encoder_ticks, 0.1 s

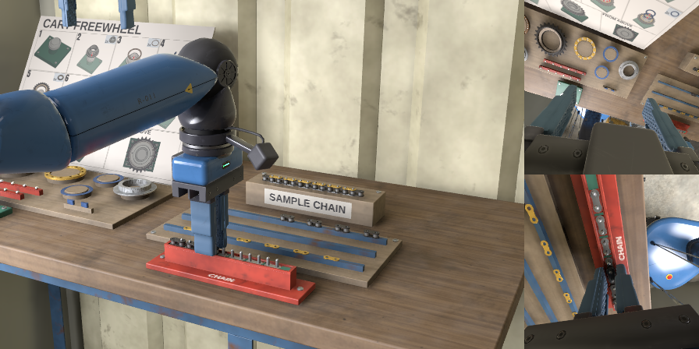R joints 26 -6 106 0 -99 -107, 364 -356 47, 0 0 -100, -99 17 0, 16. L joints -28 50 65 0 -115 28, 616 -67 294, 0 0 -100, 0 -100 0, 94. Torso joints 806. Base. Camera -433 -676 420, 91 29 -31, 30 -95 0
2345,1976,3252,2046,919,835,16,1732,2620,2785,2048,739,2365,94,806,0,0,2048

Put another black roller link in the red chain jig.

2345,1976,3264,2046,906,835,16,1732,2620,2785,2048,739,2365,94,806,0,0,2048
